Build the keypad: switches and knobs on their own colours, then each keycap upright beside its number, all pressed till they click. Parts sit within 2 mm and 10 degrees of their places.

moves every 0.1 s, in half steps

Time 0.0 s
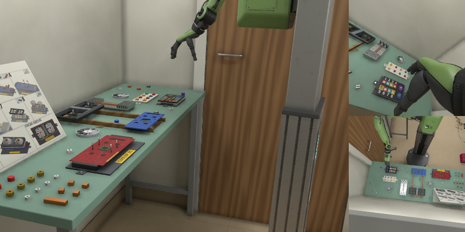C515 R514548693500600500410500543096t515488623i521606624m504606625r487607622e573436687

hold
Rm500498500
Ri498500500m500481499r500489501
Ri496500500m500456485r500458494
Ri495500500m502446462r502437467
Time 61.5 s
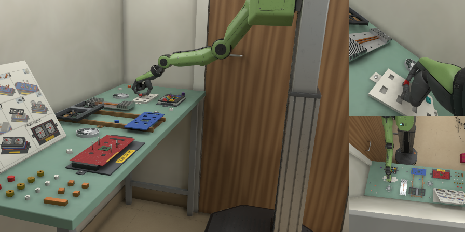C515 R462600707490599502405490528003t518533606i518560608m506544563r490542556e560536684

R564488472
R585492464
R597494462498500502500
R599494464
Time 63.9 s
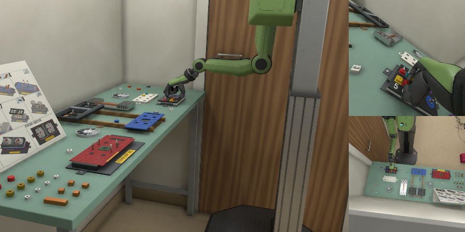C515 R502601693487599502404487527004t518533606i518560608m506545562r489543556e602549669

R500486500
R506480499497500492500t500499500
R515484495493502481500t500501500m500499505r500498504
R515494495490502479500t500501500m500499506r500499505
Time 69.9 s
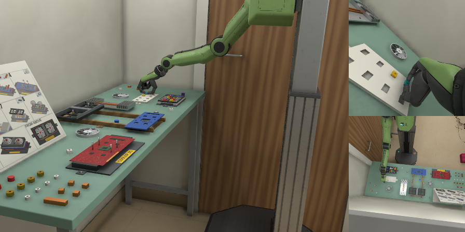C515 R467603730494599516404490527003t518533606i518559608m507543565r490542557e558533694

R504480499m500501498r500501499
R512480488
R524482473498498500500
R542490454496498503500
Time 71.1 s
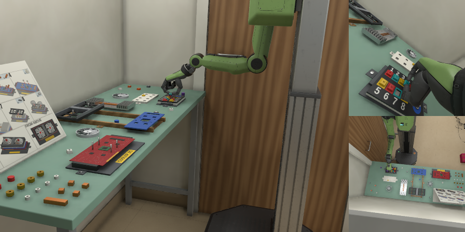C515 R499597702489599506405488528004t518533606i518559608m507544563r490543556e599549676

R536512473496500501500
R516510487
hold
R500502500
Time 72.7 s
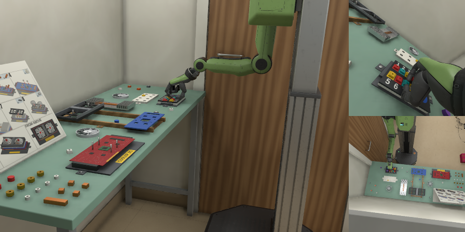C515 R504601699488599504405488529004t518533606i518560608m507544563r490543556e604549673

Rt500499500i500501500
R500492500t500498500i500501500
R502482500500500498500i500501500
R509480496498498486500t500500501i500502500m500500502r500499502
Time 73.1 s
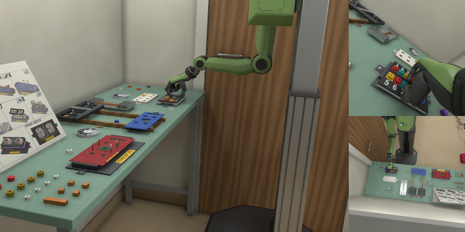C515 R504599699489599503405488529006t518532606i518561608m507544563r490543556e604549673

R517488493496498476500m500499506r500499505
R511500494497498482500m500498507r500497506
R504512497m500499507r500498506
R502520500m500500505r500499505
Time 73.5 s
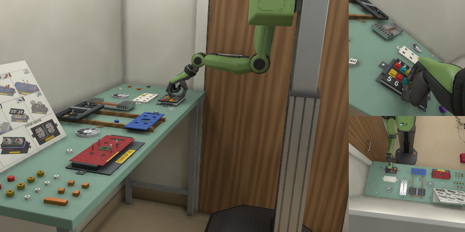C515 R507599697500600501404500528005t518532607i518562607m507543571r490540563e601549673

R502522500
R504524499i499501502
R506526499
Ri499502504
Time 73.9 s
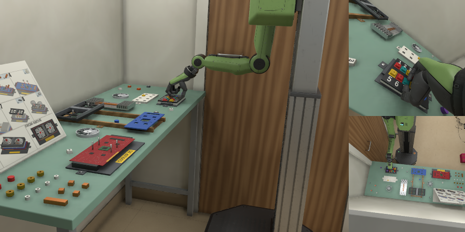C515 R506600698498600502404498528004t518532607i519560604m507543573r490540566e601549674

Ri499503506
R508510499i498504507
R508500499i498504508
R506492499i498504507
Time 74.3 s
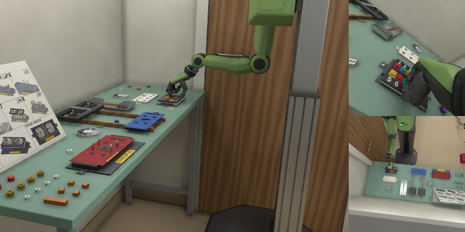C515 R507599697499600501404499528004t518532607i518561609m507543574r490540566e601549673

R504488499
R502490502i499503502
Ri500502500
Ri501499497
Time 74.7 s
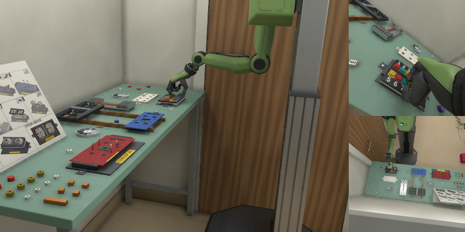C515 R507597698500600501404500528006t518532607i517565611m507543574r490540566e602549673

Ri501498496
R496500501
R481498507i500499499
R462496515502500502500
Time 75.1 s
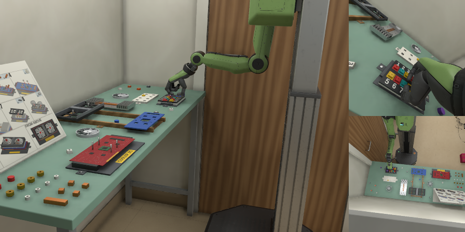C515 R504597699500600501404500528005t518532607i518562608m507543574r490540566e600549674

R439498525503500504500
R425504534505500503500
R418506539505500505500m500501501
R416504540505500505500
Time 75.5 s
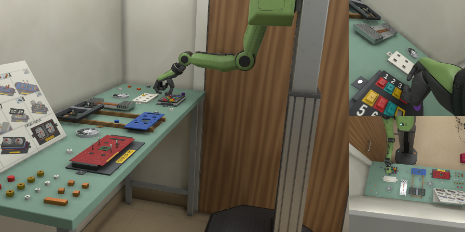C515 R488598706497600504404496528005t518532607i518562608m507543574r490540566e586547679

R416500540505500505500
R418500541505500505500
R420500543505500505500
R426500540505500505500
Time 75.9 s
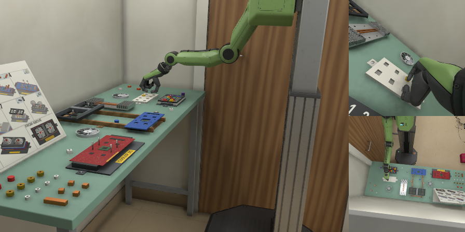C515 R470598715494599508404492527005t518532607i518562608m507544574r490540566e568540686

R446504530503500506500
R471510519
R489508508
R498502502
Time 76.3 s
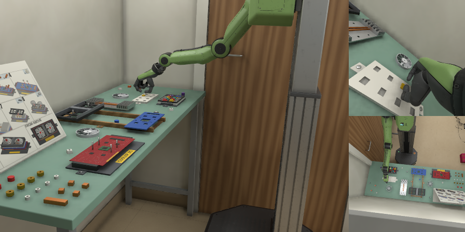C515 R464599719492599509404490527005t518532607i518562608m507544575r490540566e559534689

hold
R502502500500500500500
hold
R500510500
R500518500
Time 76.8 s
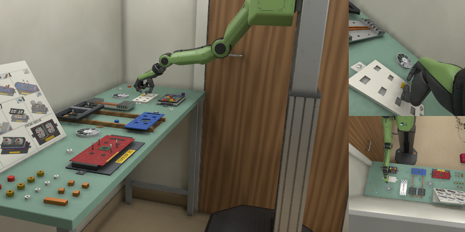C515 R464600719492599509404490528005t518532607i518562608m507544575r490540566e558534689

R500520500
R500516500
R500510500
R502506500
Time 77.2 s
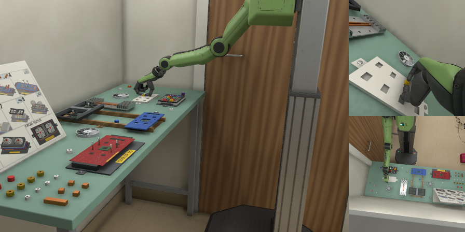C515 R464604719492599509404490527005t518533607i518562608m507544575r490540566e557533690

Rt500499500
hold
Rt500503500i501496500
Rt500504501i501495500
Ri500495500
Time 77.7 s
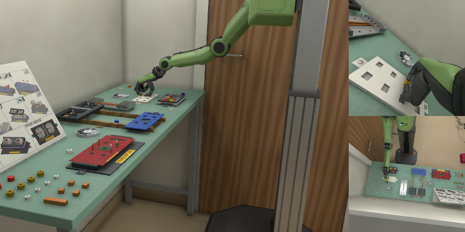C515 R464604719492599509404490527003t517534606i518561608m507544575r490540566e557533690

Rt500500499i500498498m500500499
Rt501503498i501496497m500500497r500500498
Rt501503497i501495496r500500497
Rt501504498m500500497
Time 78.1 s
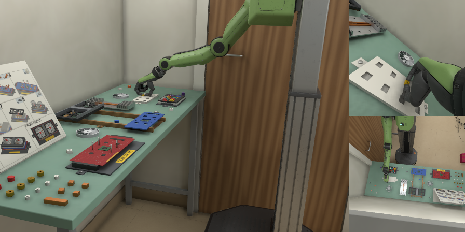C515 R464604719492599509404490527003t517534606i518560608m507544573r490540564e557533690

Ri501495498m500500497r500500497
Rm500500497r500500497
hold
Rm500500497r500501497
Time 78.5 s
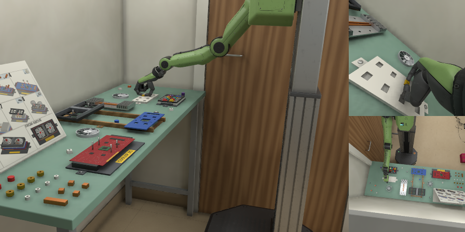C515 R464604719492599509404490527003t518534605i519560608m507544569r490540560e557533690

hold
R500500500t500504499m500500497r500501497
R500494500
R500486500m500500497r500501498
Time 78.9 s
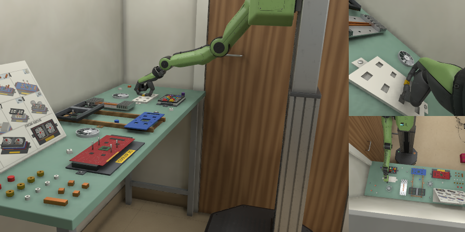C515 R464604719492599509404490527003t517533606i519560608m507544565r490542557e557533690

R504478499
R519478494
R540482487
R565488478500500502500
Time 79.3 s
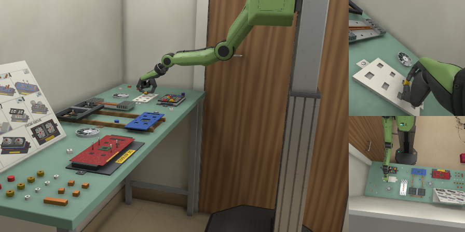C515 R468599718492599509404490528003t517533606i519560608m507544563r490542556e564538688

R586494470
R598494466
R599492464498500502500
R597492462
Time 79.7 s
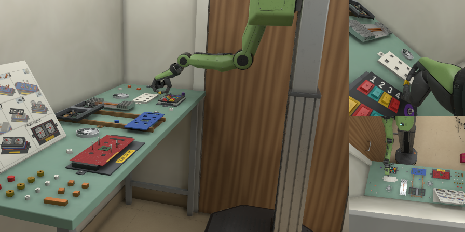C515 R486598712491599509405489528003t517533606i519560608m507544563r490542556e587547682

R593494465
R572502473
R551512479
R525510489
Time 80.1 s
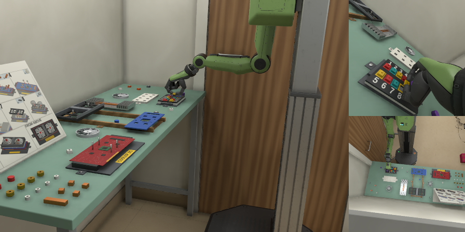C515 R505598705490599509405488527003t517533606i519560608m507544563r490542556e604549677

R506504497500500500500
hold
Rt501505497i500496498m500501499r500501500
R500502498498502500500
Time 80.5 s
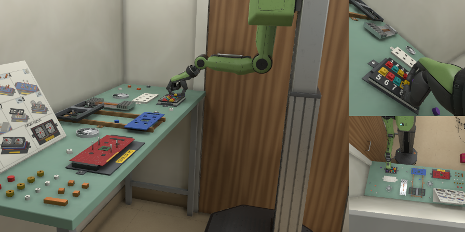C515 R506598704490599509405488527003t517533606i519560608m507544563r490543556e605549677

R500508500494508501500
R498512500491512504500
R498510502492510503500
R502508502
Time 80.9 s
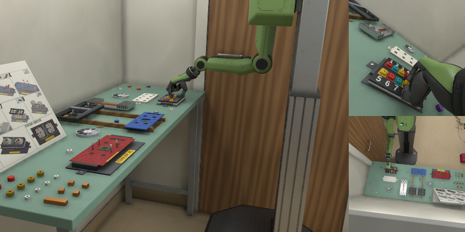C515 R505600704488599504407488534004t518533606i518560608m507545562r490543556e605549677

R502506500
R500506500
hold
hold
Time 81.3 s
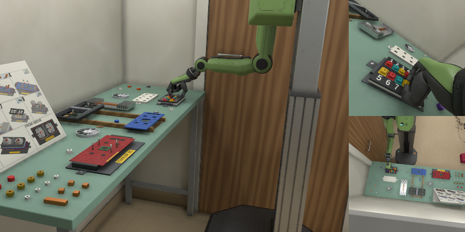C515 R506601704488599504407488534004t518534606i518560608m507545562r490543556e605549677

Rt500502499i500497499
Rt500500501i500499500
R498496500t500498500i500502500
R500486500
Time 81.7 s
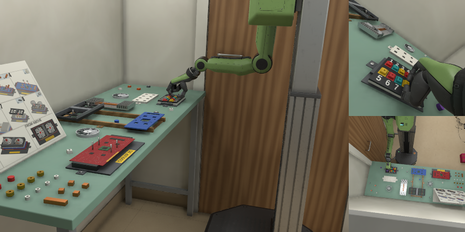C515 R506600704488599504407488534005t518532606i518561608m507545562r490543556e605549677

R506482497503496491500m500500501
R515484493504490477500m500499505r500498504
R513494494502490477500t500500501m500499506r500497506
R506508497502494487500m500500506r500497507
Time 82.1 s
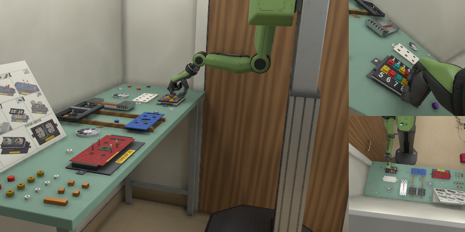C515 R508598703501600505404499529006t518532606i518562608m507544568r490541561e603549677

R502516498m499500506r500499506
R502520498m499499505
R504524499m500500502
R506526499m500500502
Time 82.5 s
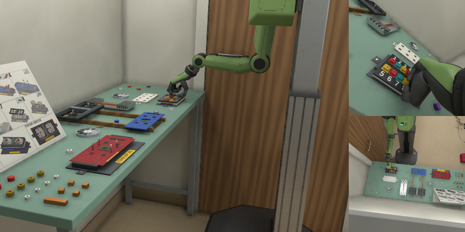C515 R508600703500600506404498528005t518532607i519560605m506544572r490540565e602549677

R506526497m500500501
R508526497i499503505
R510518498
R510506498i498505507
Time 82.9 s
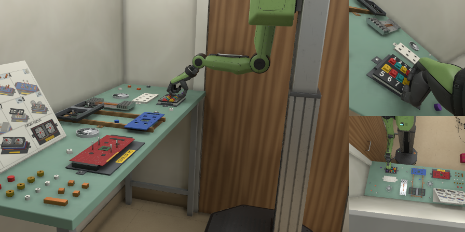C515 R508600703500600506404498528005t518532606i518560605m506543573r490540565e602549677

R508496499i498505507
R506488499
R502488502i499504504
Ri499502502
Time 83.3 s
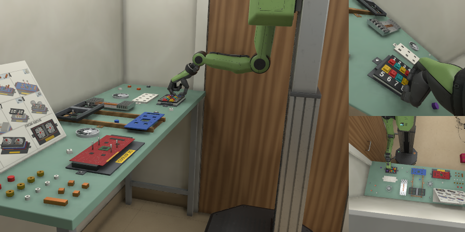C515 R509598703501600505404500528007t518532606i517565611m506543573r490540565e603549677

Ri501498498
Ri501497496m500500501
Ri501497497
R496486501t500496500i500503499
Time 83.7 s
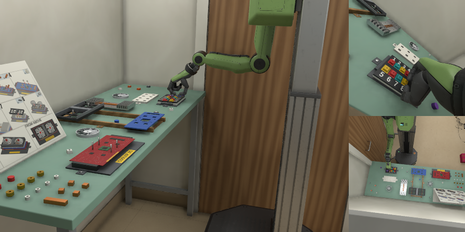C515 R509597703502600505404500528006t518532606i518563608m506543574r490540565e603549677

R489460504501502504500
R463446511500504512500
R424444520502506522500
R409462524502506524500
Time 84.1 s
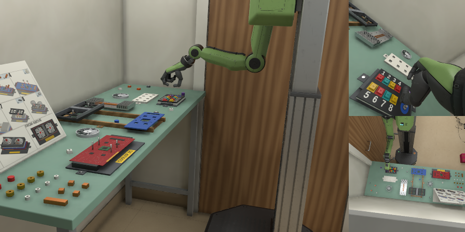C515 R500587706492600506405491531011t518528606i518566608m506543574r490540565e597549679

R421492522500504520500
R448508515501504514500
R479506508
R496500501500500502500
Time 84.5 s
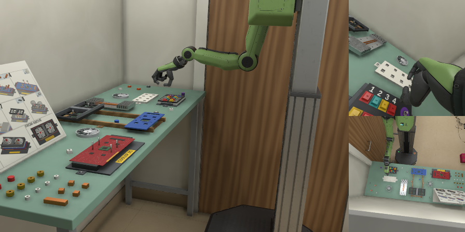C515 R487587709482598506407481533012t518528606i518566608m506543574r490540565e590548681

hold
hold
B500500503
B500500511
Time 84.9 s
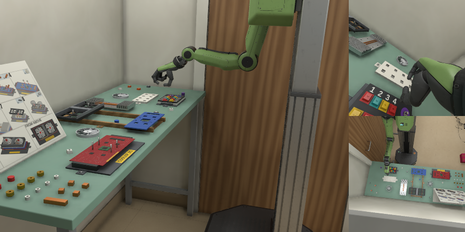C515 R487587709482598506407481532012t518528606i518566608m506543574r490540565e589548681

B500500524
B500500537
B500500548
R498500498 B500500557
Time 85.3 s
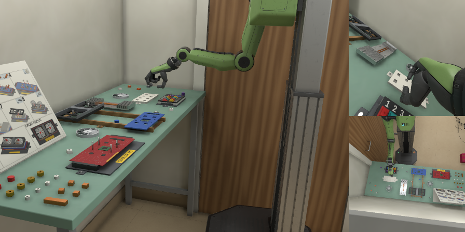C515 R478587693482598504404481521012t518528606i518566608m506543574r490540565e584548679

R500500498 B500500565
R500500498 B500500571
R500500498 B500500574
B500500576
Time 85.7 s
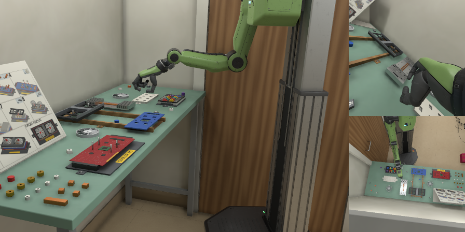C515 R467587667481598501402481502012t518528606i518566608m506543574r490540565e573548672

B500500576
B500500574
B500500569
B500500562
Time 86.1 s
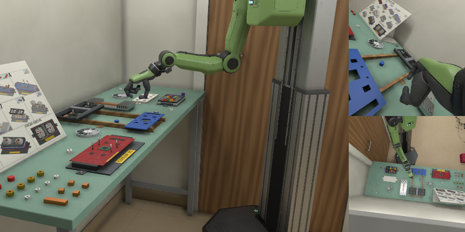C515 R461587631482598496404481478012t518528606i518566608m506543574r490540565e564548663

B500500554
B500500544
B500500533
R500500502 B500500521
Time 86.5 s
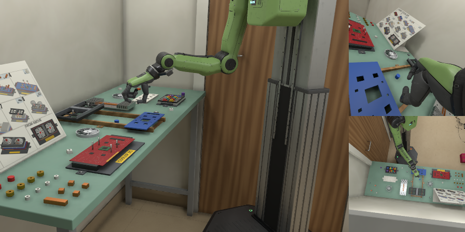C515 R462587613482598494408481466012t518528606i518566608m506543574r490540565e559548657

B500500510
R500500502
hold
hold
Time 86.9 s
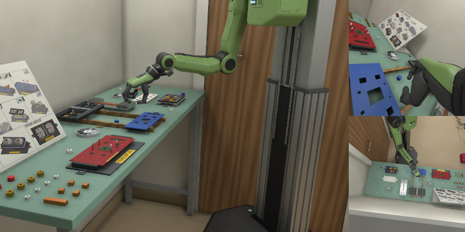C515 R462587612482598494408481465012t518528606i518566608m506543574r490540565e559548656

hold
R485492495497504494500
R467488488494510489500
R447502479491518481500
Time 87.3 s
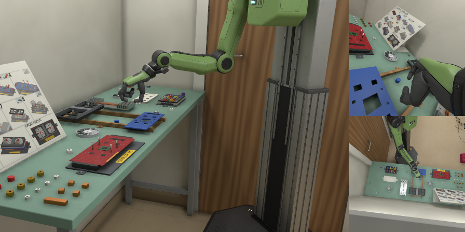C515 R458586610487599492405485471012t518528606i518566608m506543574r490540565e554546654

R439524474489522475500
R445540477492520477500
R461552485495514483500
R478550492496508491500
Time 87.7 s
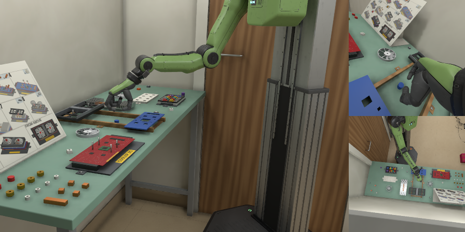C515 R448595605501599487401499484012t518528606i518566608m506543574r490540565e539540647

R491540497497504496500
R498522500
R500506502
hold
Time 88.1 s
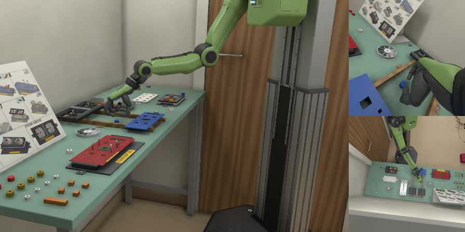C515 R447599605502599486401500486012t518528606i518566608m506543574r490540565e536539646

hold
R493506495
R490514490500498500500
R492520491
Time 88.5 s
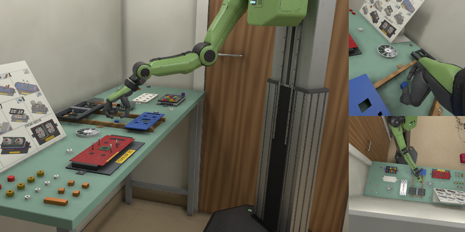C515 R446601604502599486401500485012t518528606i518566608m506543574r490540565e535538645

R495522497
R500514500
hold
hold
hold
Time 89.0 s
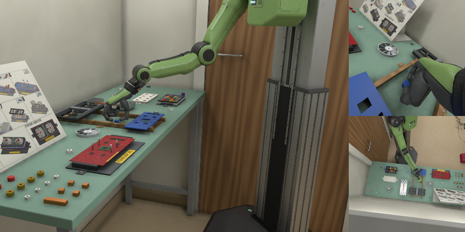C515 R446604604502599486401500485012t518528606i518566608m506543574r490540565e534537644

Rt500505500i500494500
hold
Ri501494500
Rt500499500i500499499
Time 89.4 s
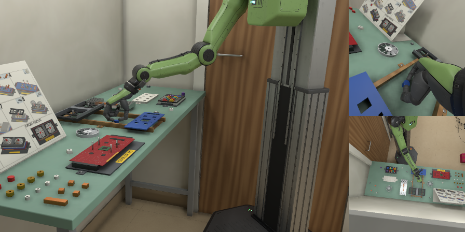C515 R446604604502599486401500485006t518532607i518561609m506543574r490540565e534537644

Rt500500499i501497498m500500499
Rt500503498i501495497m500500497r500501497
Rt500505497i501494497r500500497
Rm500500497r500500497
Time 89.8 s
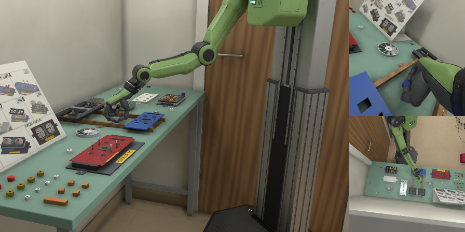C515 R446604604502599486401500485005t518531606i518561608m506543572r490541563e534537644

Rt501506498i501493498m500500497r500500497
Rm500500497
R498498500i501493497m500500497r500501497
R498494500m500500497r500501497
